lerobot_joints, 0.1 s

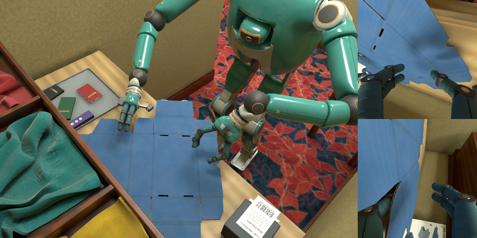R joints 65 42 -50 71 -34 -3 83, 742 -99 825, 82 54 -18, 4 26 97, 58, tips 0 -38 145, 12 37 146, -12 37 146. L joints 66 58 -44 105 50 -61 -31, 620 164 842, 58 -28 -76, 8 95 -29, 52, tips 0 35 145, 12 -34 146, -12 -34 146. Torso joints 417. Base. Camera 1088 451 1669, -48 -41 -77, -67 74 2
{"right_j1.pos": 65.0, "right_j2.pos": 41.8, "right_j3.pos": -50.3, "right_j4.pos": 71.1, "right_j5.pos": -34.2, "right_j6.pos": -3.4, "right_j7.pos": 82.9, "right_grip.pos": 46, "right_thumb_x.pos": 0.0, "right_thumb_y.pos": -38.4, "right_thumb_z.pos": 145.4, "right_index_x.pos": 11.5, "right_index_y.pos": 37.1, "right_index_z.pos": 146.2, "right_middle_x.pos": -11.5, "right_middle_y.pos": 37.1, "right_middle_z.pos": 146.2, "left_j1.pos": 66.2, "left_j2.pos": 58.4, "left_j3.pos": -43.6, "left_j4.pos": 105.1, "left_j5.pos": 50.2, "left_j6.pos": -61.0, "left_j7.pos": -30.9, "left_grip.pos": 42, "left_thumb_x.pos": 0.0, "left_thumb_y.pos": 35.4, "left_thumb_z.pos": 145.1, "left_index_x.pos": 11.5, "left_index_y.pos": -34.1, "left_index_z.pos": 146.3, "left_middle_x.pos": -11.5, "left_middle_y.pos": -34.1, "left_middle_z.pos": 146.3, "t1.pos": 417.0, "forward.pos": 0.0, "left.pos": 0.0, "turn_left.pos": 0.0}

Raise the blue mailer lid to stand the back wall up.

{"right_j1.pos": 65.0, "right_j2.pos": 41.8, "right_j3.pos": -50.3, "right_j4.pos": 71.1, "right_j5.pos": -34.2, "right_j6.pos": -3.3, "right_j7.pos": 82.9, "right_grip.pos": 46, "right_thumb_x.pos": 0.0, "right_thumb_y.pos": -37.3, "right_thumb_z.pos": 145.4, "right_index_x.pos": 11.5, "right_index_y.pos": 37.4, "right_index_z.pos": 146.2, "right_middle_x.pos": -11.5, "right_middle_y.pos": 37.5, "right_middle_z.pos": 146.2, "left_j1.pos": 68.4, "left_j2.pos": 57.4, "left_j3.pos": -47.2, "left_j4.pos": 100.6, "left_j5.pos": 44.8, "left_j6.pos": -54.3, "left_j7.pos": -42.5, "left_grip.pos": 42, "left_thumb_x.pos": 0.0, "left_thumb_y.pos": 35.7, "left_thumb_z.pos": 145.2, "left_index_x.pos": 11.5, "left_index_y.pos": -34.5, "left_index_z.pos": 146.4, "left_middle_x.pos": -11.5, "left_middle_y.pos": -34.5, "left_middle_z.pos": 146.4, "t1.pos": 417.0, "forward.pos": 0.0, "left.pos": 0.0, "turn_left.pos": 0.0}
